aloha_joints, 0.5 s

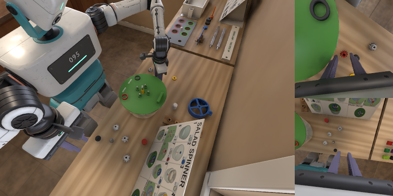R joints 113 56 -80 120 -63 108 -114, 340 -231 263, 0 0 -100, 5 -100 0, 25. L joints 97 64 -104 122 88 -82 -80, 375 272 51, 0 0 -100, -68 74 0, 44. Torso joints 358. Base. Camera 594 -219 745, -26 44 -86, 87 49 -1
[1.691, 1.125, -1.823, 2.137, 1.540, -1.423, -1.389, 0.35, 1.973, 0.979, -1.395, 2.086, -1.103, 1.889, -1.992, 0.20, 0.358, 0.000, 0.000, 0.000]

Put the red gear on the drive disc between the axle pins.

[1.633, 1.117, -1.847, 2.126, 1.478, -1.370, -1.381, 0.35, 1.973, 0.979, -1.395, 2.086, -1.103, 1.889, -1.992, 0.20, 0.358, 0.000, 0.000, 0.000]
